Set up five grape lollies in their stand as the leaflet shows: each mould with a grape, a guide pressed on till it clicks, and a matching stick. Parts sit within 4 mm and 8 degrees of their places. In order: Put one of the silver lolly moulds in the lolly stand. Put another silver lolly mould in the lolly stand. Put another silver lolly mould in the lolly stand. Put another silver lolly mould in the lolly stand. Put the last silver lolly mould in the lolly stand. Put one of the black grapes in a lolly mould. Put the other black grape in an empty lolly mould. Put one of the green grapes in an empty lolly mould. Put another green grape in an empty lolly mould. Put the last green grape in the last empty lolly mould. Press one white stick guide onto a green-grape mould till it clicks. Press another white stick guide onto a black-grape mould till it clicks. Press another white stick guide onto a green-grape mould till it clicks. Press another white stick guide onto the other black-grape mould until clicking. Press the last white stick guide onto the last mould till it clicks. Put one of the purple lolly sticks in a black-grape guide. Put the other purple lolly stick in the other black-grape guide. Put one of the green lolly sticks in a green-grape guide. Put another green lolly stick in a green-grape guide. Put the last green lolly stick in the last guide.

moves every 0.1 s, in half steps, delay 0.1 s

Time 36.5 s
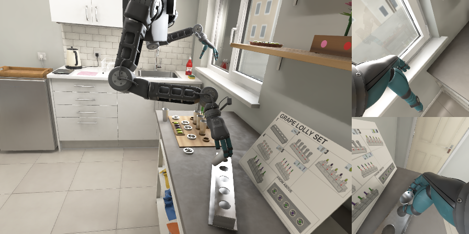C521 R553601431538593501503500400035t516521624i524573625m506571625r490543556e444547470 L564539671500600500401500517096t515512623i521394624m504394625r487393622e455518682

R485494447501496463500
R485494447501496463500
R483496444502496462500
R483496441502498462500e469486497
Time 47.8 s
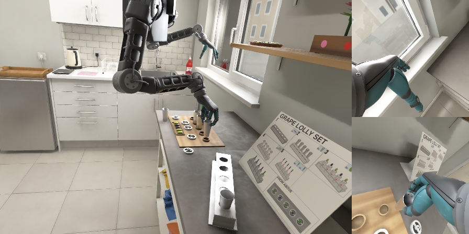C521 R547601501501600500575500434036t515517625i524568625m506568626r490542557e452548469 L564539671500600500401500517096t515512623i521394624m504394625r487393622e455518682

R502490388e481462438
R502492388500504500500e482462439
R502492388e482458439
R502490388500502500500e484456443
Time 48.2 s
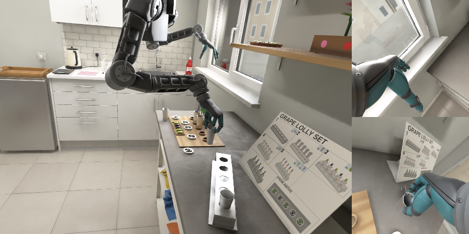C521 R547599474500600500573500432036t515517625i524568625m506568626r490542557e447538452 L564539671500600500401500517096t515512623i521394624m504394625r487393622e455518682

R502490388500504500500e488454448
R502492388
R502492388500504500500
R501492387
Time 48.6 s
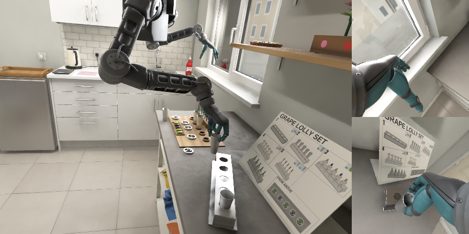C521 R548597450500600500572500430036t515517625i524568625m506568626r490542557e444528442 L564539671500600500401500517096t515512623i521394624m504394625r487393622e455518682

R502494388e497456461
R502494388499504498500e501456463
R502494388
R502496388500504500500
